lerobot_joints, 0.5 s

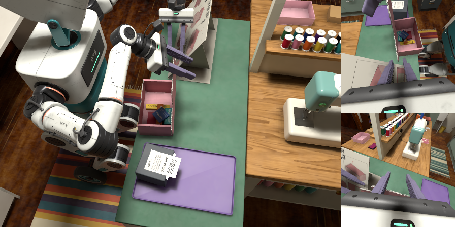R joints 115 26 -77 113 -108 88 73, 502 -12 270, 74 21 -64, 27 -96 0, 57. L joints 102 57 -76 108 -61 82 -26, 427 138 172, 7 -52 -85, -99 -13 0, 34. Torso joints 215. Base. Camera 563 -613 1016, -11 48 -87, 98 18 -2
{"right_j1.pos": 115.0, "right_j2.pos": 25.7, "right_j3.pos": -77.1, "right_j4.pos": 112.7, "right_j5.pos": -107.7, "right_j6.pos": 88.0, "right_j7.pos": 72.7, "right_grip.pos": 45, "left_j1.pos": 102.1, "left_j2.pos": 56.7, "left_j3.pos": -76.4, "left_j4.pos": 108.0, "left_j5.pos": -61.3, "left_j6.pos": 81.6, "left_j7.pos": -26.2, "left_grip.pos": 26, "t1.pos": 214.9, "forward.pos": 0.0, "left.pos": 0.0, "turn_left.pos": 0.0}

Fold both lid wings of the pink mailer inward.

{"right_j1.pos": 115.2, "right_j2.pos": 25.6, "right_j3.pos": -77.0, "right_j4.pos": 113.2, "right_j5.pos": -107.4, "right_j6.pos": 88.7, "right_j7.pos": 73.6, "right_grip.pos": 24, "left_j1.pos": 102.0, "left_j2.pos": 51.7, "left_j3.pos": -76.8, "left_j4.pos": 107.5, "left_j5.pos": -63.4, "left_j6.pos": 79.3, "left_j7.pos": -22.5, "left_grip.pos": 26, "t1.pos": 214.8, "forward.pos": 0.0, "left.pos": 0.0, "turn_left.pos": 0.0}
